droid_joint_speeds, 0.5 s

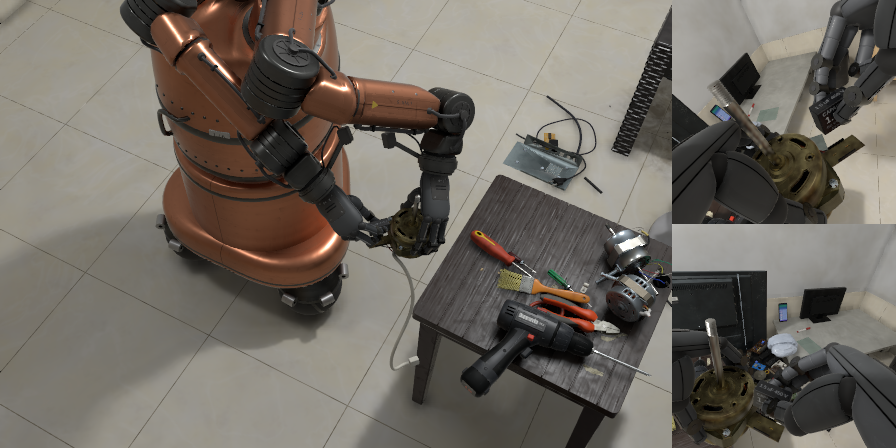R joints -41 89 28 55 -18 17 23, 320 472 346, -50 41 -76, 70 71 -7, 7, tips 13 30 104, 20 50 106, 5 50 105, -9 36 47. L joints 13 70 -86 123 -57 -89 86, 274 513 302, 26 -32 -91, -71 -71 5, 68, tips 12 0 105, 18 -80 106, 3 -80 106, -11 -80 102. Torso joints 8. Camera 1039 821 1460, -50 -30 -81, -48 88 -2

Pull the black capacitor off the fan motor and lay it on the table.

[-0.01, -0.01, -0.01, -0.01, 0.01, 0.02, 0.02, 1.00, 0.000, 0.000, 0.000, 0.000, 0.000, 0.000, 0.000, 0.000, 0.000, 0.000, 0.000, 0.000, 0.52, 0.05, 0.22, -0.15, 0.10, -0.04, -0.19, 0.34, 0.000, 0.000, 0.000, 0.000, 0.000, 0.000, 0.000, 0.000, 0.000, 0.000, 0.000, 0.000, -0.002]
